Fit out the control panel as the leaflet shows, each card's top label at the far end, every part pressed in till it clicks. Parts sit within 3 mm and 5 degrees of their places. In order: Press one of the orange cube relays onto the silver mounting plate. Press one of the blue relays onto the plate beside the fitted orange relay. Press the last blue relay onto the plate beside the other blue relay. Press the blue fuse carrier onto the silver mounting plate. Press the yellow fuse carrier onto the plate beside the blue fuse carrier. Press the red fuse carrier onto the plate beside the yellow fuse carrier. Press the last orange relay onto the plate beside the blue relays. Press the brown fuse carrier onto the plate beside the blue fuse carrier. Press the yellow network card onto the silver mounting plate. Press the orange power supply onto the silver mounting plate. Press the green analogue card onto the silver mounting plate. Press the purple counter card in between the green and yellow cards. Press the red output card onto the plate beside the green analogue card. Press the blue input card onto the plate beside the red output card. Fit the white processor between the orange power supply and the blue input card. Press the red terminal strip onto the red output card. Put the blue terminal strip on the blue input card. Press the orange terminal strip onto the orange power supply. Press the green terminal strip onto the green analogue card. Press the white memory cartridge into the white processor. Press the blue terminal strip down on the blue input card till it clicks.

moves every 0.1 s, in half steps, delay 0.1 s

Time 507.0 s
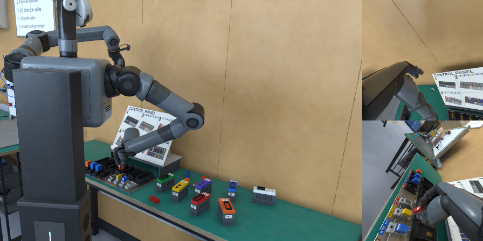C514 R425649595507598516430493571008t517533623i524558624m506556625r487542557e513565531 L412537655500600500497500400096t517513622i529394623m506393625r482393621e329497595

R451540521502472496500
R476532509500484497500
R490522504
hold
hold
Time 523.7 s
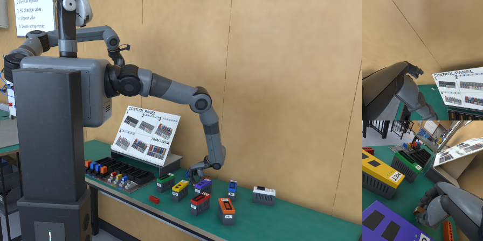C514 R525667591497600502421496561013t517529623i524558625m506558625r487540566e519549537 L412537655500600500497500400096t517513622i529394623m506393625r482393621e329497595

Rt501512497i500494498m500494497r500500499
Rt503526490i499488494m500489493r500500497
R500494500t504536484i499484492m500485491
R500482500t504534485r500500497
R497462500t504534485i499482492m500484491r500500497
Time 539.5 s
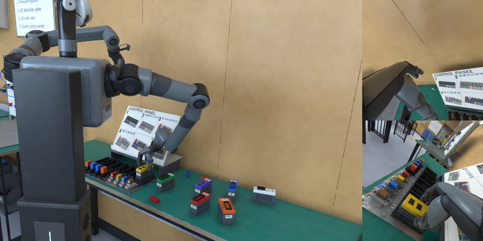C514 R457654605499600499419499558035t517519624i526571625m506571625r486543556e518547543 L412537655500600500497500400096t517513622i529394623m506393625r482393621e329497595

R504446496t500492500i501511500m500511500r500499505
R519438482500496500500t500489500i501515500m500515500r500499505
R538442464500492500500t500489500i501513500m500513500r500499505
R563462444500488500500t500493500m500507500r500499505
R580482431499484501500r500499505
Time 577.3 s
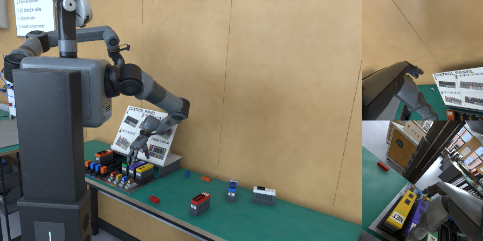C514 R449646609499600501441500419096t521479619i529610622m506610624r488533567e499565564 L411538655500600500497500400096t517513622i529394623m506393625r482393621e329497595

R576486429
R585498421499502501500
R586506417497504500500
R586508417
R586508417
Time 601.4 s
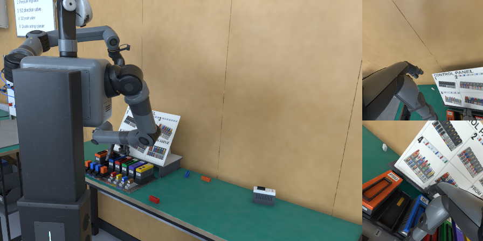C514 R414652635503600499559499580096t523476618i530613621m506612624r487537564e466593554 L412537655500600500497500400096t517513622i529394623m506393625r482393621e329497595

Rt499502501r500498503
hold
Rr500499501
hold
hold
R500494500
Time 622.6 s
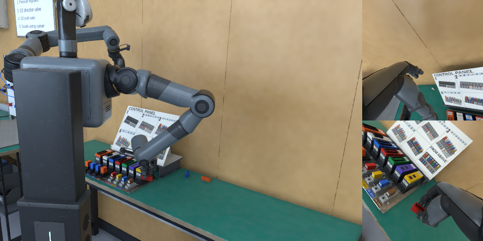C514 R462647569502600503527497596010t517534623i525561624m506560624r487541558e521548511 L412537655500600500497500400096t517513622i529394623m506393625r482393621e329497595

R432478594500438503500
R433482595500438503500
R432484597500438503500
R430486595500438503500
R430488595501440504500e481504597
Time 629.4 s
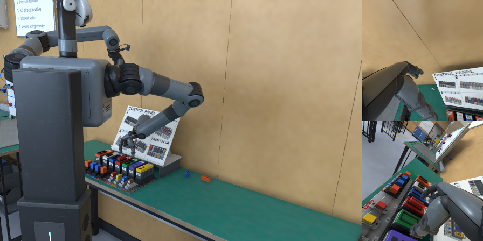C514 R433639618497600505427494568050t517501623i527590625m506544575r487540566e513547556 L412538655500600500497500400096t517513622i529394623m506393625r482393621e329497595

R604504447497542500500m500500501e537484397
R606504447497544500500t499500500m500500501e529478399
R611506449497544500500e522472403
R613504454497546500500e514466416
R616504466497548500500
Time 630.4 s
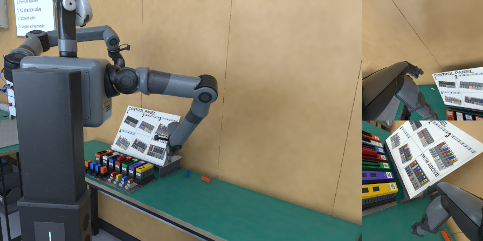C514 R496642606498600502508498600047t517503624i527589625m506544575r487540566e523536518 L412537655500600500497500400096t517513622i529394623m506393625r482393621e329497595

R592522572497544497500
R580538571497538497500e491554544
R563556562499530499500e486566543
R545564545500522497500
R527564529500514497500
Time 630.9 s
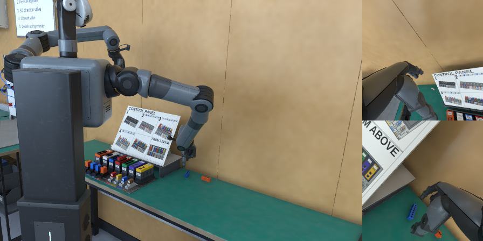C514 R515651621499600500538500593047t517503624i527589625m506544575r487540566e521547526 L412538655500600500497500400096t517513622i529394623m506393625r482393621e329497595

R511552515500508497500
R503532506
R499516501
hold
hold
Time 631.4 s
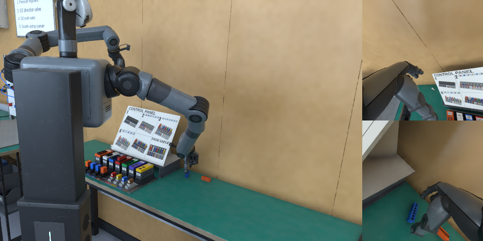C514 R518661624500600500543500590047t517503624i527589625m506544575r487540566e517558530 L412537655500600500497500400096t517513622i529394623m506393625r482393621e329497595

hold
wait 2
R499506501t500503500i499495500
R498514504
R498522504t500503500i499495500
R498526504t500503500i499495500
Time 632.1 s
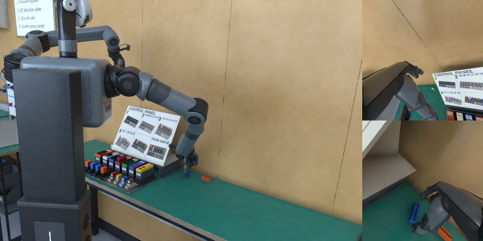C514 R518663624500600500543500590043t517506624i527585625m506544575r487540566e516560530 L412537655500600500497500400096t517513622i529394623m506393625r482393621e329497595

R499524501i499495500
R499516501t500503500i499495500
R500508500i499495500
Rt500502500i499495500
Rt500502500i499495500
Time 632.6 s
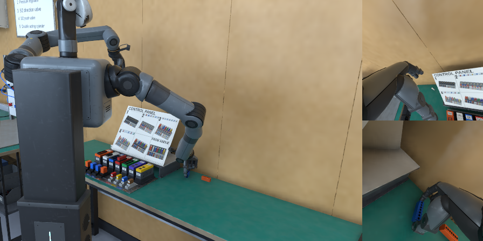C514 R517668625500600500543500590035t517509624i526577625m506544575r487540566e514564531 L412537655500600500497500400096t517513622i529394623m506393625r482393621e329497595

Rt500503500i499495500
Rt500506500i499493499m500500499
Rt501520498i498481495m500500497r500500498
Rt503534493i498469489r500500497
R499494499t504537492i497467488m500500497
R497484497t505538490i497465486m500500497r500500497
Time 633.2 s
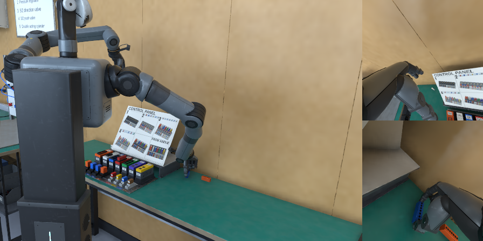C514 R517668625500600500543500590030t515512624i526573625m506544573r487540565e514564531 L412537655500600500497500400096t517513622i529394623m506393625r482393621e329497595

R492466491500502500500t507538490m500500497r500500497
R481450482m500500497
R463442463499504501500t509537491i497464486m500500497r500500497e525444474
R445440447499506501500e524442470
R427450434500508500500m500500497r500501497e518450467
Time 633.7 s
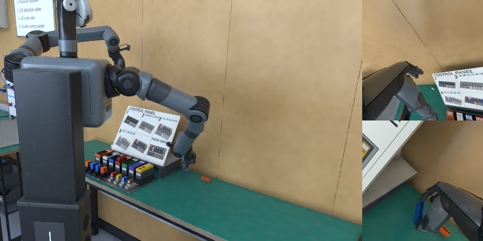C514 R513658621500600500544500590029t513513623i526573625m506544568r487540561e518556527 L412538655500600500497500400096t517513622i529394623m506393625r482393621e329497595

R413460428500508500500e510470469
R403468432499508501500m500500497r500501498e505484473
R397474443499510501500
R389476464497510500500
R383476486499510499500t509537490m500501499r500501499
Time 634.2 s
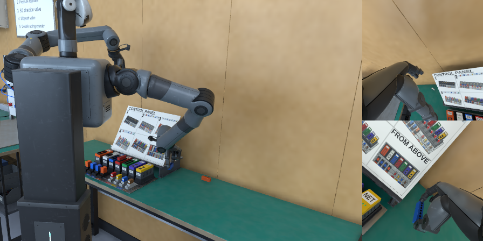C514 R490647603500600501551500586029t514513624i526573625m506544564r487541557e521549520 L412537655500600500497500400096t517513622i529394623m506393625r482393621e329497595

R382474512500510500500e471578530
R383476527500510500500e459586547
R387476543500508500500e446588562
R388478550499508501500e433586571
R391480556497508500500e422576578
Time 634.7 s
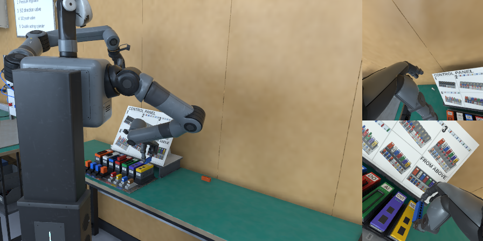C514 R459640607500600501559499581030t516513624i526573625m506545563r486542556e511570528 L412537655500600500497500400096t517513622i529394623m506393625r482393621e329497595

R392478557499508499500e415564582
R391480556500508500500e410550582
R392486554501508501500e404540579
R398498555500508500500e401528570
R408510548500508500500e407518559
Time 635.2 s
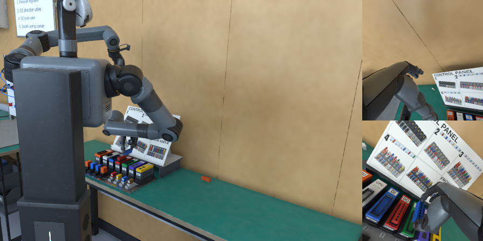C514 R429636621500600500566500576030t516513624i526573625m506545563r486542556e488586550 L412537655500600500497500400096t517513622i529394623m506393625r482393621e329497595

R429522536
R451532524503504500500
R476528512
R493518504
R500508500
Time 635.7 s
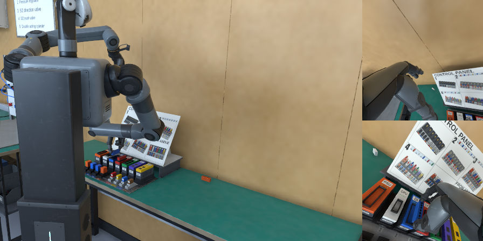C514 R412641630500600500569500572030t516513624i526573625m506545563r486542556e470589560 L411538655500600500497500400096t517513622i529394623m506393625r482393621e329497595

hold
R500500500
hold
hold
hold
R503508503500504500500
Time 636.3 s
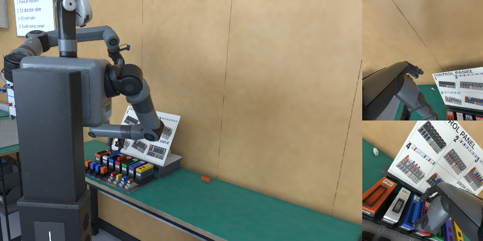C514 R412642630500600500569500572030t516513624i526573625m506545563r486542556e470589560 L412537655500600500497500400096t517513622i529394623m506393625r482393621e329497595

R503518506500508500500
R500520503t508537490
R499520501
R500526500
R501536499500502500500
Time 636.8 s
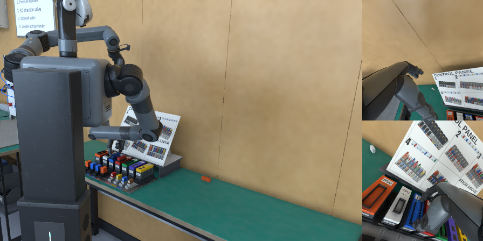C514 R412646631500600501572500570030t516512623i526573625m506545563r486542556e468590560 L412537655500600500497500400096t517513622i529394623m506393625r482393621e329497595

R501530499
Rt504538491i497465486
hold
hold
hold
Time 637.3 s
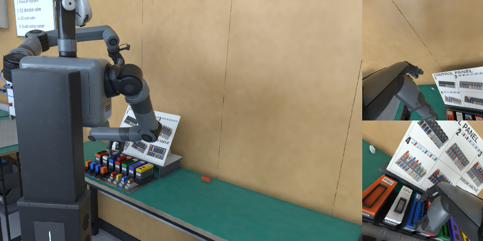C514 R412647631499600502572499569030t514512623i526572625m506545563r486542556e467590559 L412537654500600500497500400096t517513622i529394623m506393625r482393621e329497595

hold
R503510500
R503496500e510496505
R503494500
hold
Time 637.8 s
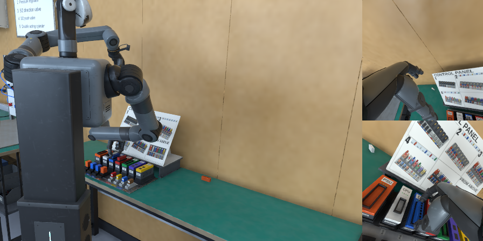C514 R412647631499600500573500569030t513512623i526572625m506545563r486542556e467590560 L412538655500600500497500400096t517513622i529394623m506393625r482393621e329497595

hold
hold
R500502500t505529495i498473491
R500508500t501510499i499490498
Rt500499500i500501500
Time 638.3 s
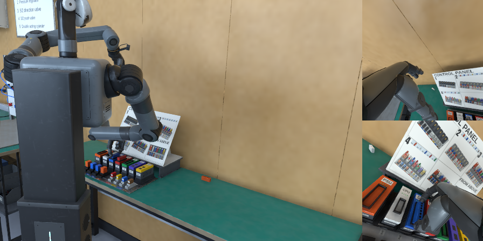C514 R412647631500600501572500569031t513511623i526572625m506545563r486542556e468590560 L412537655500600500497500400096t517513622i529394623m506393625r482393621e329497595

R501504499t500499500
R501500499t500499500i500502500
R500494500t500498500i500502500
R500484500t501496500i501506500m500500502r500499502
R500474500t502493500i501511500m500499505r500499505
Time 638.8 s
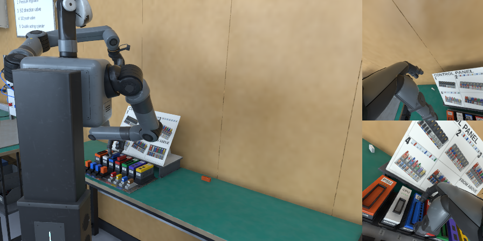C514 R413646631500600500572500569036t513508623i526576625m506545563r486542556e468590560 L412538655500600500497500400096t517513622i529394623m506393625r482393621e329497595

R499470499t503493500i501513500m500500506r500499505
R499470499t502496500m500500506r500499506
R500478500t502499500m500500506r500499505
R500488500m500499505r500499504
R500496500r500500503
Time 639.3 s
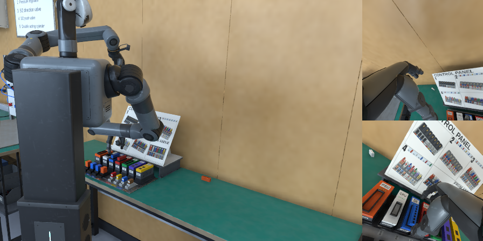C514 R413639631500600501572500569049t516501623i527589625m506544572r487540564e469589560 L412537655500600500497500400096t517513622i529394623m506393625r482393621e329497595

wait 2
Ri500501500m500500501
Rt500497501i500505501m500501512
Rt500492500i501509500m500511531
Rt500488499i501513499m500539545
Rt500489498i501509499m500559536
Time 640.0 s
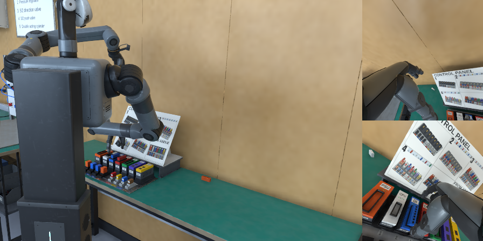C514 R413639631500600500572500569055t517498624i528595625m506545589r487540567e469589560 L412537655500600500497500400096t517513622i529394623m506393625r482393621e329497595

Ri501507499m500545517
Rm500525501
Rm500511499
hold
hold
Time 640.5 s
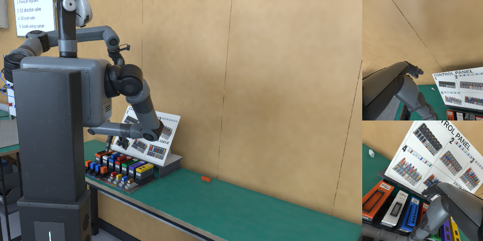C514 R413639631500600500572500569096t517487622i529605624m506603624r487540567e469589560 L412537655500600500497500400096t517513622i529394623m506393625r482393621e329497595

R506500497t500511502i500495501m500493500
R516500491500498500500t500517502i499490501m500488500
R535500481t500517501i499490500m500488500
R555500471500498500500t500512500i499492499m500488500e556494469
R578500457500496500500t500512500i499492499m500488500e578488455
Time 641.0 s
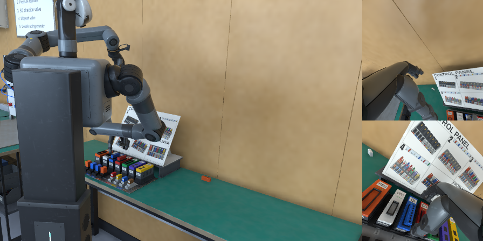C514 R418639628500600501572500570073t517504624i528593625m506594624r487540567e476589556 L411538655500600500497500400096t517513622i529394623m506393625r482393621e329497595

R595502447500496500500t500514500i499489500m500488500e591482439
R605502443500496500500t500515500i499488500m500488500e594474428
R610500441501496499500t500511500i499488500m500488500e595460423
R611500440501496499500t500507500i499488500m500488500e590448421
R611502440499496499500t500501500i499493500m500495500e586434419
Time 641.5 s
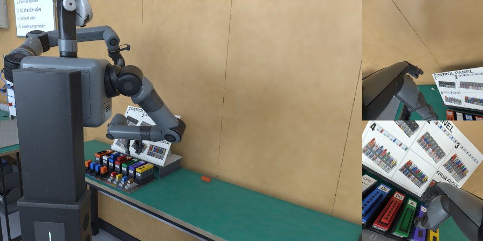C514 R442639616500600502569499572040t517522624i526579625m506577625r487540567e496583541 L412537655500600500497500400096t517513622i529394623m506393625r482393621e329497595

R611502443499496499500t500501500i499495500m500496500e577422425
R613502449501496499500t500502499e570408429
R618502456501496499500t501510498i500495499m500494499r500500498e560398438
R619502466500496500500t500502500i500498500m500499500r500499500e548392452
R621504480499494499500t501507499i500495499m500496499r500500498e536394469
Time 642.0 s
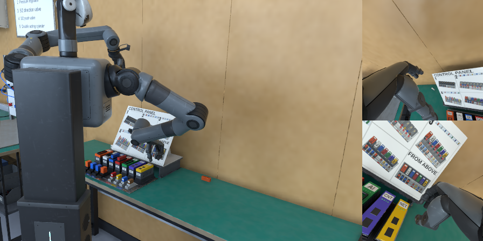C514 R473640601501600502566498575025t517527623i526569625m506568624r487540566e517560522 L412537655500600500497500400096t517513622i529394623m506393625r482393621e329497595

R623502494t500495501i500501500m500502500r500500501
R626502508501496499500
R624502518501494499500
R622502528
R621502535501496499500
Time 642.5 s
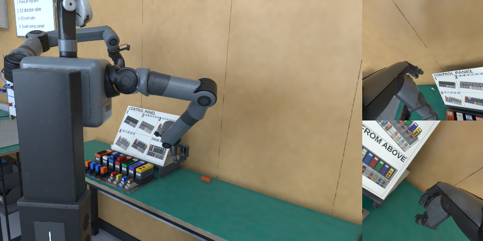C514 R506640601502600502561497579027t517526623i525568624m506569624r487540566e523537517 L412537655500600500497500400096t517513622i529394623m506393625r482393621e329497595

R616502536501496499500
R609500535501496499500e501502516
R590500531501496499500e500504514
R570500525
R543500514501498499500
